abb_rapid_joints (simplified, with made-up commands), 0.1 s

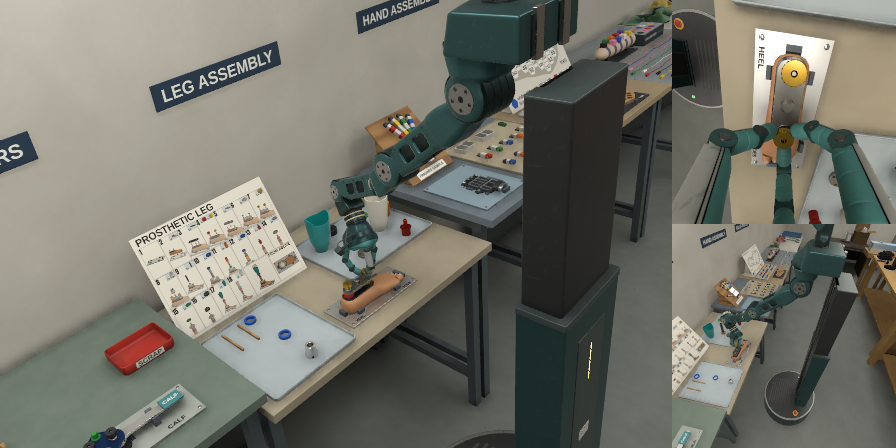R joints 6 43 24 11 -105 17, 494 -23 103, -1 0 -100, 92 -40 -1, 20, tips 0 -18 151, 15 9 151, -16 9 151. Torso joints 804. Base. Camera -581 993 1119, 65 -57 -50, -71 -69 -14
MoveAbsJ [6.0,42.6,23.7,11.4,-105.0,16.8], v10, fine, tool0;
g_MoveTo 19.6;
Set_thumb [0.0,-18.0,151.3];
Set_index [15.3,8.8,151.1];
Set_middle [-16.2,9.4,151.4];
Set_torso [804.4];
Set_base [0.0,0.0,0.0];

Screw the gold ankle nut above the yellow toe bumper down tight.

MoveAbsJ [10.1,34.5,39.7,26.9,-104.4,42.2], v800, fine, tool0;
g_MoveTo 4.7;
Set_thumb [0.0,-11.7,148.8];
Set_index [6.6,4.0,146.9];
Set_middle [-6.9,3.5,146.9];
Set_base [0.2,0.0,0.0];
